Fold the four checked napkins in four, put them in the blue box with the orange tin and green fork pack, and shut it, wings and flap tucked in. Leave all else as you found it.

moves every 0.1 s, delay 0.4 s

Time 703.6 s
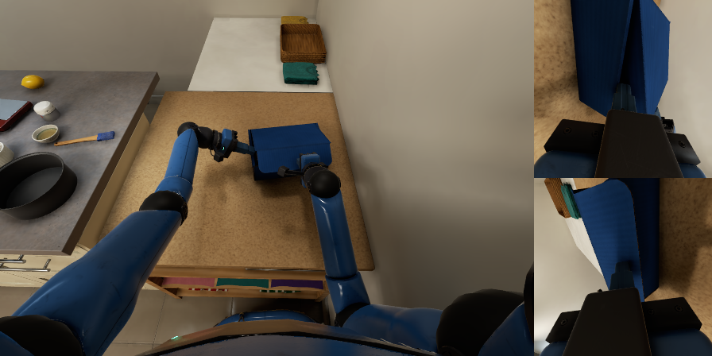C554 R531651381489558581507582443000e552649262 L490660400586549512549413505000e443616315 E497554

hold
hold
R499501503
R499502504 L501507500
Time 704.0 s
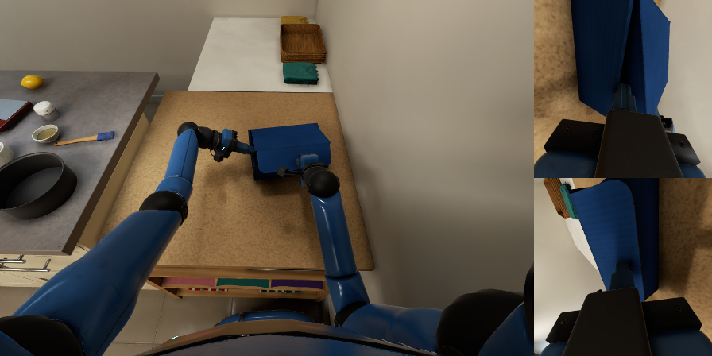C554 R531652382489558581507582443000e552649263 L490660400586549512549413505000e443616315 E497554

R499502505
R499503505 L500508500
R499503506501499500500
R499503507
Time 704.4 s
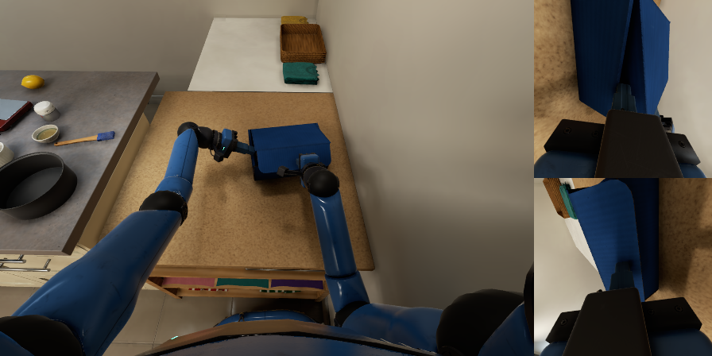C554 R530652382489558581507582443000e552649263 L490660400586549512549413505000e443616315 E497554

R499502507
R499501507
R498501508
R498500508
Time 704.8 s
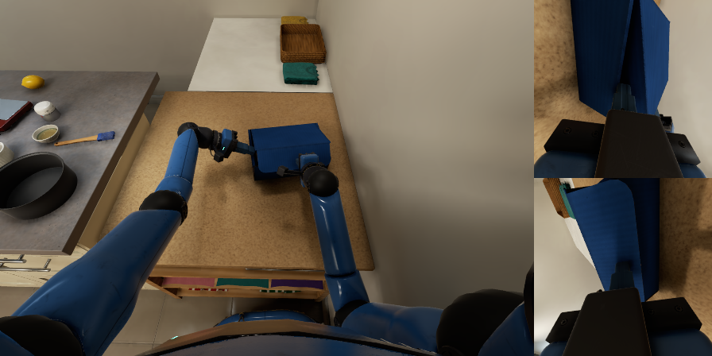C554 R530653383489557581508582443000e552649264 L490660400586549512549413505000e443616315 E497554

R499500507
R499499507
R499499508
R499499507
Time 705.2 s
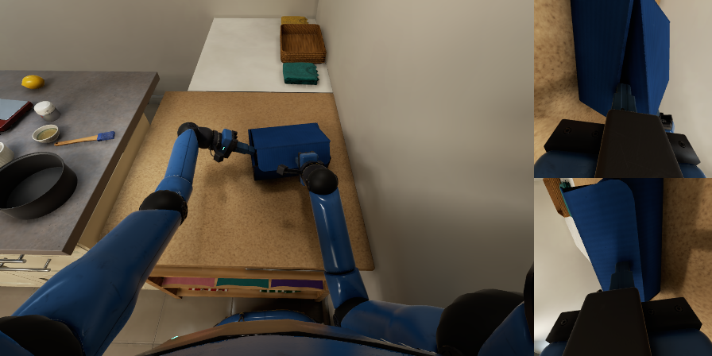C554 R530653385489557581508582443000e552649265 L490660400586549512549413505000e443616315 E497554

R499499506
R499498506
R499498506
R499498506
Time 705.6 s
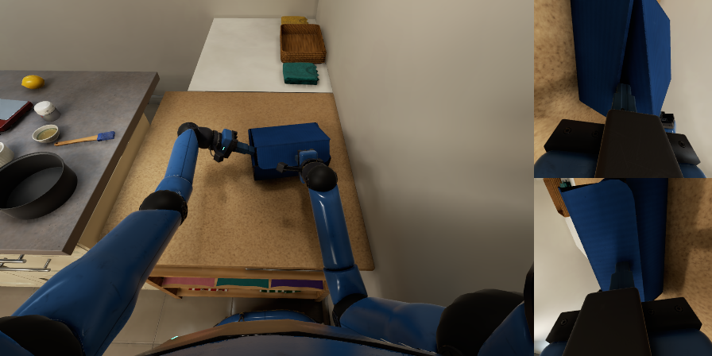C554 R530652387489557581508582443000e551649267 L490660400587549512548413505000e443616315 E497554

R499499505
R499500505
hold
hold
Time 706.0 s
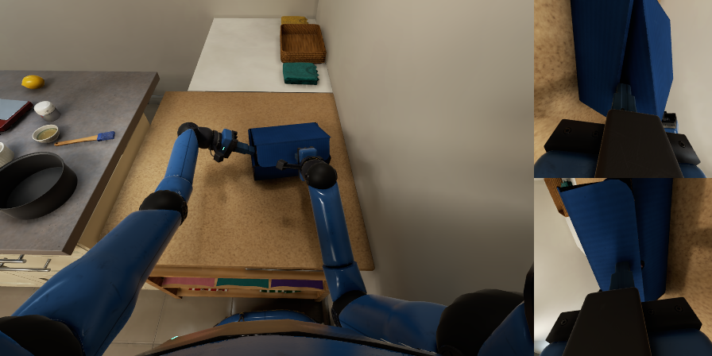C554 R530651388489557581508582443000e551648269 L490660400586549512549413505000e443616315 E497554

hold
L501509500
hold
L500510500
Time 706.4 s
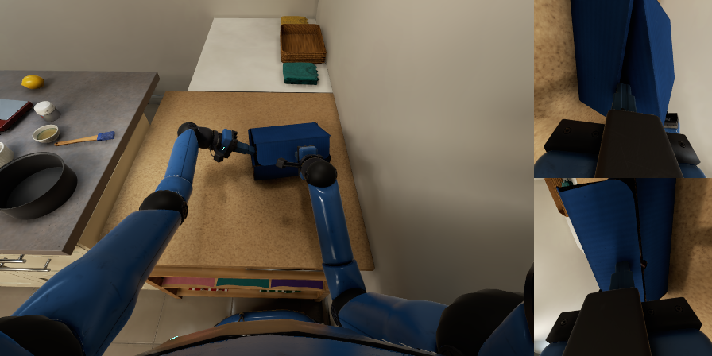C554 R530650389489557581508582443000e551648269 L490660400587549512548413505000e443616316 E497554

L500511500
R499502504
R499503505
R499503506
R499504507
R499504507499501500500
R499504507
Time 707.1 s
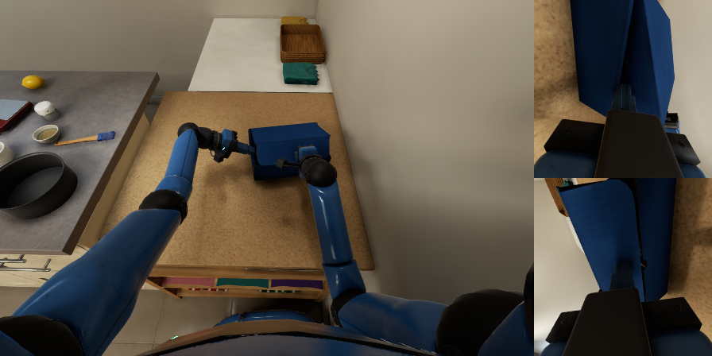C554 R530650389489557581508582444000e551648270 L490660400587548512548413505000e443616316 E497554

R499504507
R499504506
R499504506
R499504507
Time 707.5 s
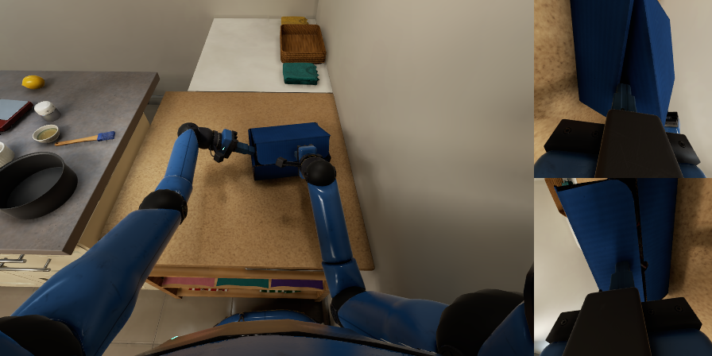C554 R529651390489557581508582443000e551648271 L490660400587548512548412505000e443616316 E497554

R499505507
R499505506
R499505506
hold
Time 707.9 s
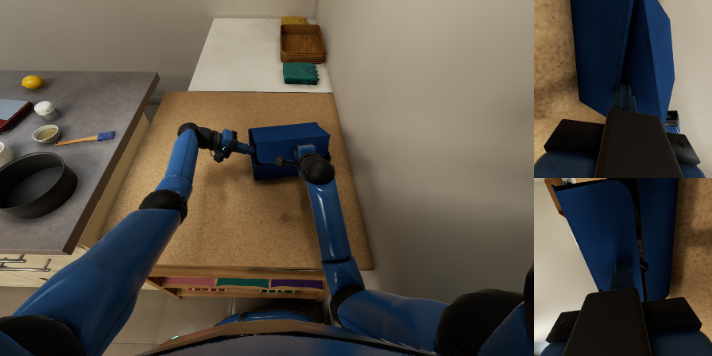C554 R529652391489557581507582443000e550648272 L490660400587548512548413505000e443616316 E497554

R499504505
hold
hold
hold
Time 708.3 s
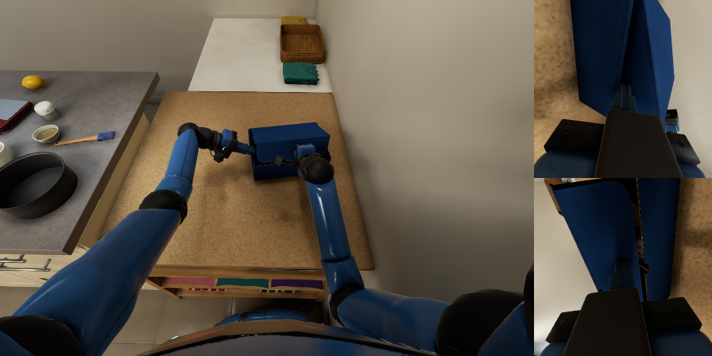C554 R529652392489557581507582443000e550647272 L490660400587548512548413505000e443616316 E497554

R499504504
hold
R499505503
R499506503
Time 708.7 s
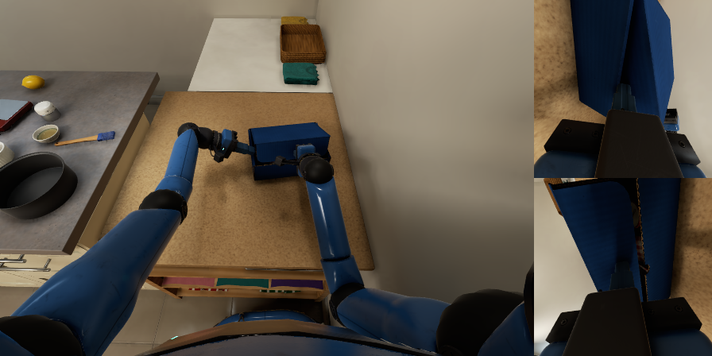C554 R529653392489557581507582443000e550647272 L490660400587548512548413505000e443616316 E497554

R499507503
R499507503
R499507503
R499507503
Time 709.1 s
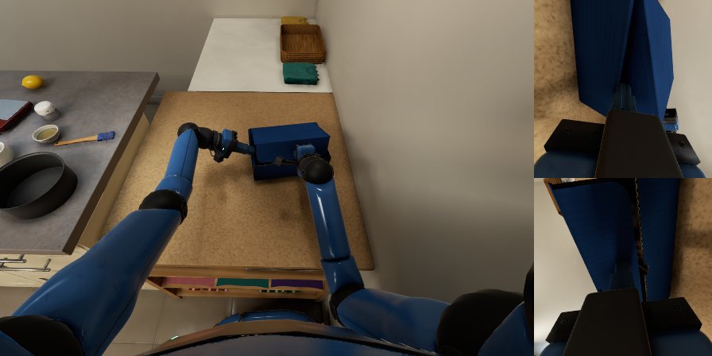C554 R529654392489557581507582443000e550648272 L490660400587548512548413505000e443616316 E497554

R499507503
R499506503
R499507502
R499507502
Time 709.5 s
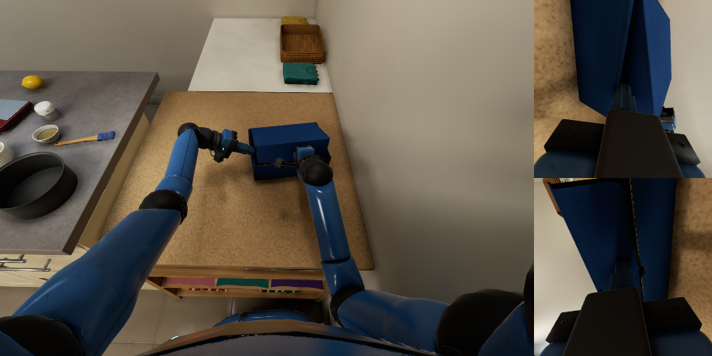C554 R529655392489557581507582443000e551648271 L490660400587548512548413505000e443616316 E497554

R499506502
R499506502
hold
R499505502
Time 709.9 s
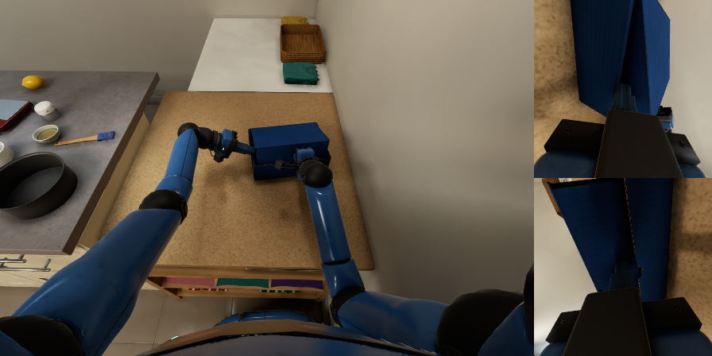C554 R529657391489557581507582443000e551648270 L490660400587548512548413505000e443616316 E497554

hold
R499503503
hold
hold
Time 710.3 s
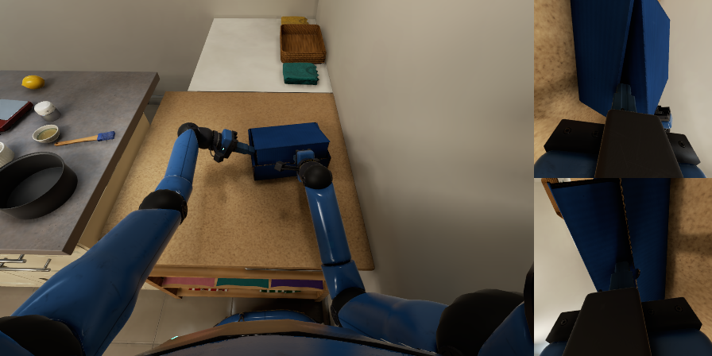C554 R529658391489557581507582443000e551648269 L490660400587548512548413505000e443616316 E497554

R499503503
R499503502
R499504501
R499504501
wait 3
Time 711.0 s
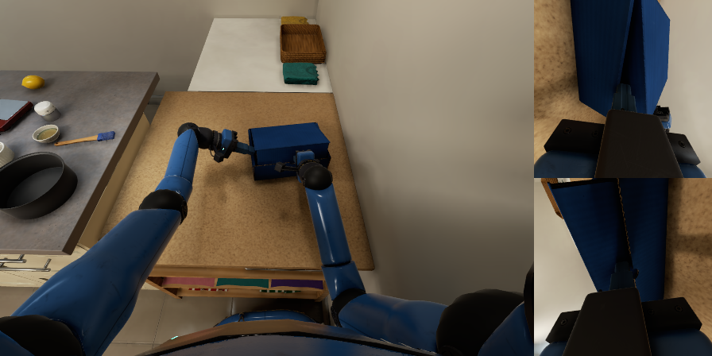C554 R529658390489557581507582443000e551648269 L490660400587548512548413505000e443616316 E497554

L500509500
L501506500
L501504500
L500502500
L498500500
L494499500
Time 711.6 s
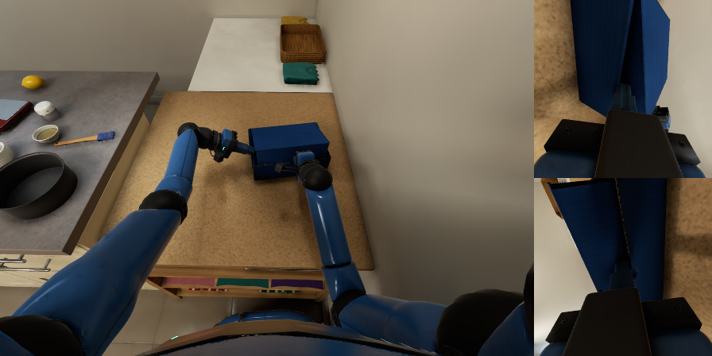C554 R529658390489557581507582443000e551648268 L490660400586549512549413505000e443616315 E497554

R499501501500499500500 L492495499500500502500
L493489499499500503500
R500500500 L496483499499500504500
L497478500499499506500
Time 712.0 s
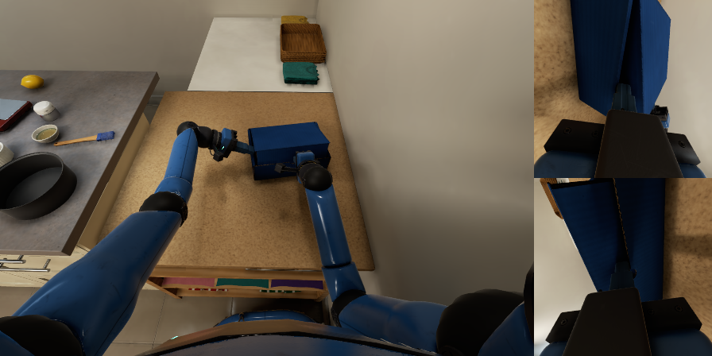C554 R529659390489558581507582443000e551648267 L489659399586550511549413506000e443617314 E497554

L499477500498499507500
L500479500498500506500
L504481499499501506500
L509483499499500505500
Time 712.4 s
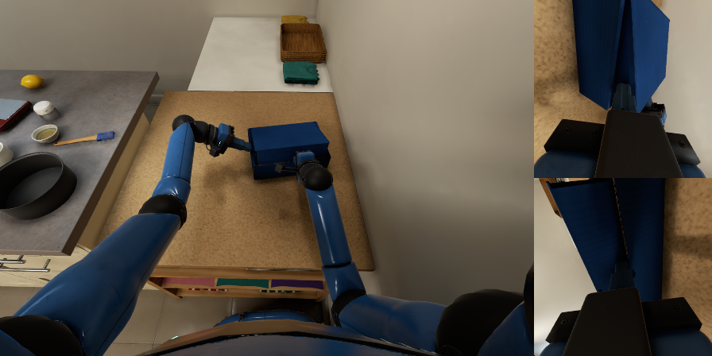C554 R529659390489558581508582443000e551648267 L486652399582555512555417508000e443619313 E497554

L516484500499500504500
L520486500499500505500
L524488500500500505500
L525491500500500504500
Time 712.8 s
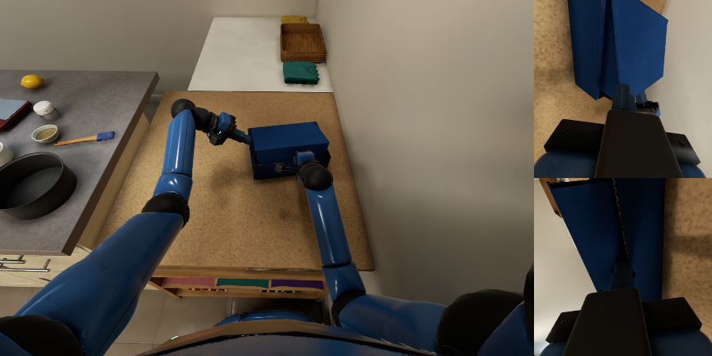C554 R529659390489558581508582443000e551648267 L488644399577563510562422510000e445617314 E497554

L524495500499500504500
L522497500499500504500
L522500501500501503500
L522502501500501503500
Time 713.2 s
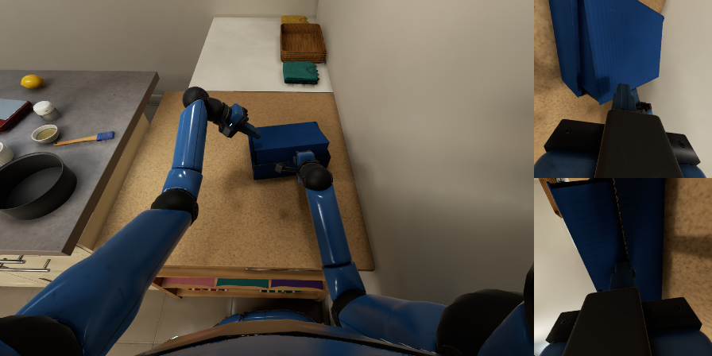C554 R529659390489558581508582443000e551648267 L498639399572568510568427510000e451615315 E497554

L522502502500500503500
L522503502500499503500
L520505502
L517506502500500502500
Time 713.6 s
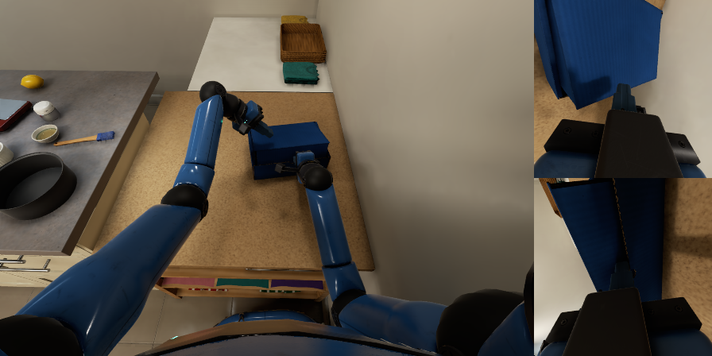C554 R529659390489558581508582443000e551648267 L508638399569572509572431510000e457612317 E497554

L512505501
L509504501
hold
hold
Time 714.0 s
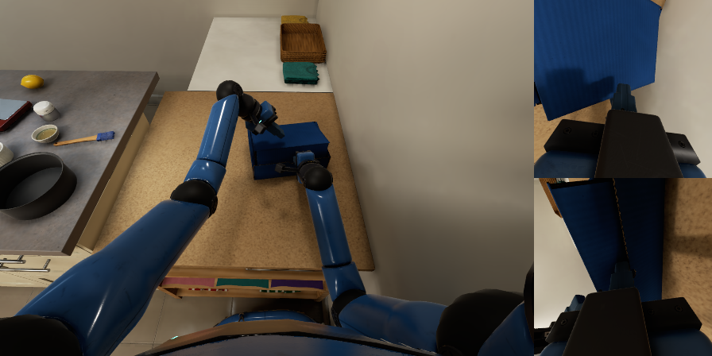C554 R529659390489558581508582443000e551648267 L517641400566575509574434511000e462610318 E497554

hold
hold
hold
hold
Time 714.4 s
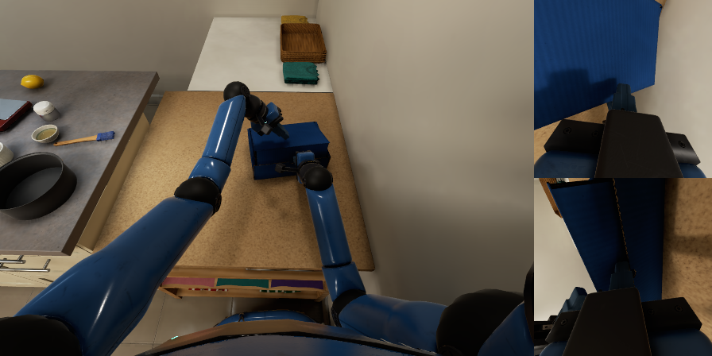C554 R529659390489557581508582443000e551648267 L519642401565575509574434511000e464609318 E497554

L501501500
L501503501
L500504501
L500504501
L501504500
L501505500
R500500499 L500505500500500499500
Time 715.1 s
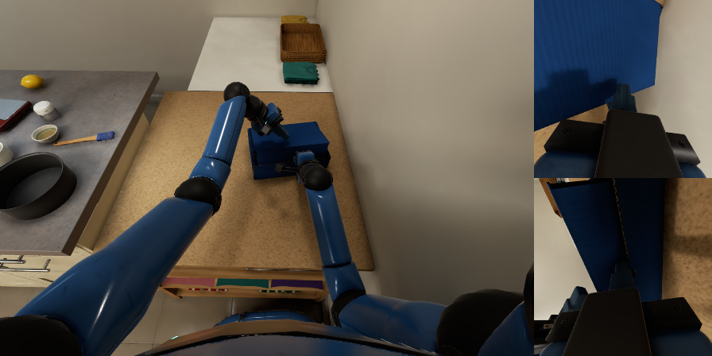C554 R529659390489557581508582443000e551648267 L519643401565575509574434511000e464609318 E497554

L500505500
R500500498 L500505499
R501499496 L500505498
R501498495 L500504498
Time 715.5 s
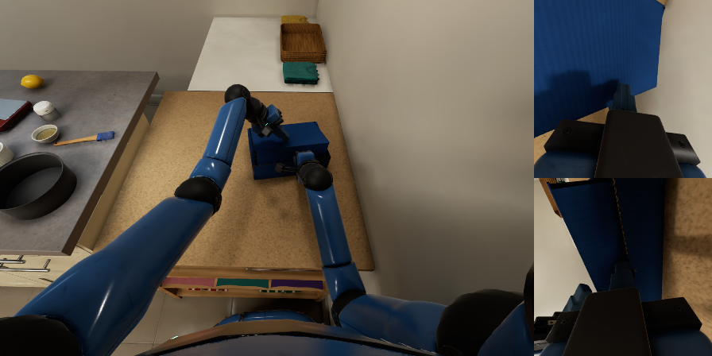C554 R529659390489557581508582443000e551648267 L520645401566575509574434511000e464609318 E497554

R501498495 L501504498
R501498494 L501505497
R501498494 L501506497
R500498495 L500506498
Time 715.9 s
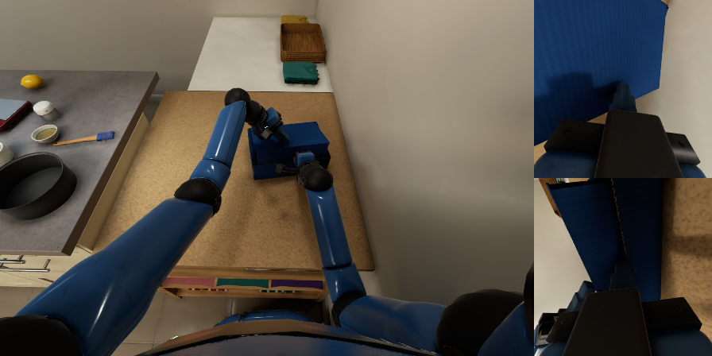C554 R529659389489558581508582443000e552648266 L520647401566574509574433511000e464610318 E497554

R500498496 L500505499
R501498495 L500504499
R501499495 L500505499
R501499495 L501505498
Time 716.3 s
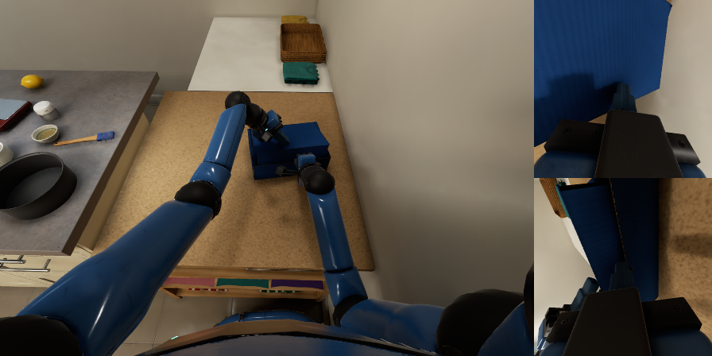C554 R530658386489558581508582443000e552649264 L520649400566574509574433511000e464611317 E497554

R501498495 L501505499
R501498495 L500505499
R501498495 L500504499
R500498495 L500505499
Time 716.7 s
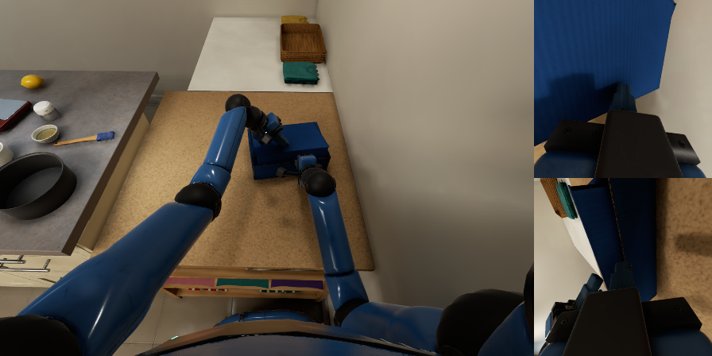C554 R530657384489558581508582443000e552649262 L520651399566574509574433511000e464612316 E497554

R500498495 L500505499
R501499495 L500504499
R501498495 L500504499
R501498495 L500505499
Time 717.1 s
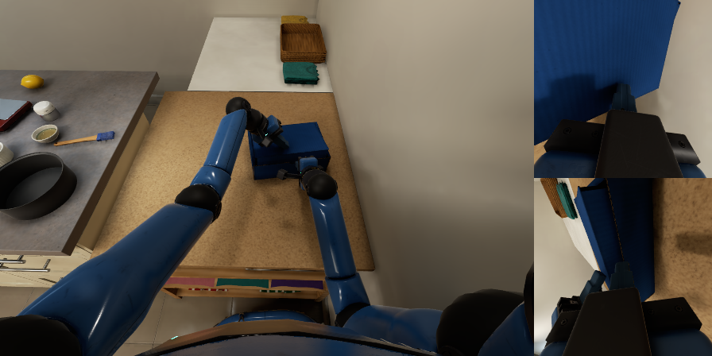C554 R530657382489557581508582443000e553649260 L520653399566574509574433511000e464613316 E497554

R501498495 L500504499
R500498495 L500504499
R500498495 L500505499
R501498495 L500505499
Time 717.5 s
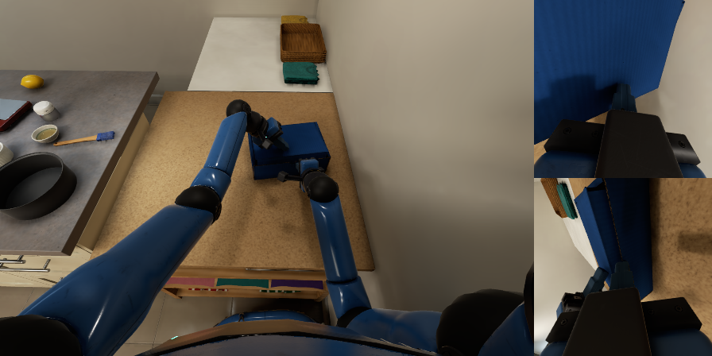C554 R531656379489557581508582443000e553650258 L520655398566574509574433511000e464613315 E497554

R501498495 L500504499
R501498496 L500503499
R500498497 L500503499
R500499498
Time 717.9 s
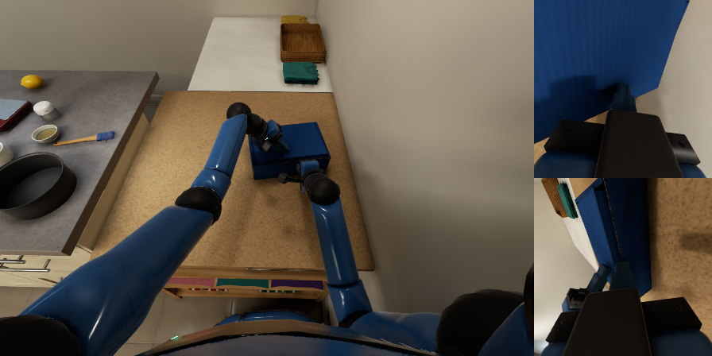C554 R531655377489558581508582443000e553650256 L520657398566574509574433511000e464614315 E497554

L500501500
hold
hold
hold
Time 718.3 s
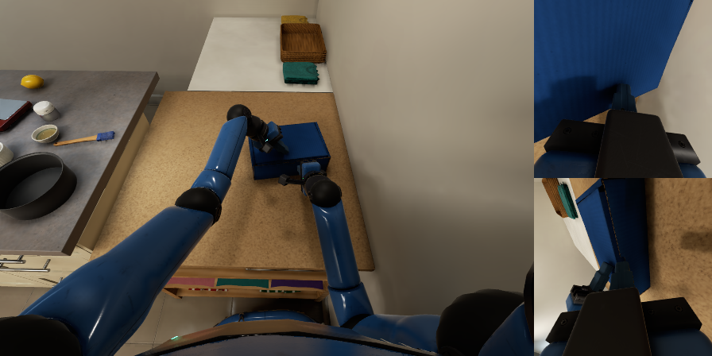C554 R531654376489558581508582443000e554650255 L520658398566574509574433511000e463614315 E497554

hold
L500501500
L500502500
L500502500
L500502500
L500502500
L500502500
